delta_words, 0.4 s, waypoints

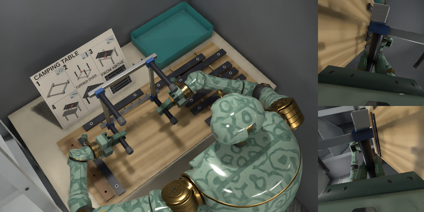R -36 1400 788, -78 26 -58, 21 97 15, 21. L -191 1401 676, 77 27 59, 21 -96 16, 21. Base. Camera 1557, -3 86 50, 100 3 0

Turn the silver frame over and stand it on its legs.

R left 15 down 9 away 50 tipaway 20 ccw 7 tipleft 13 close 20 L left 15 down 8 away 49 tipaway 18 cw 6 tipleft 16 close 21 B500500500
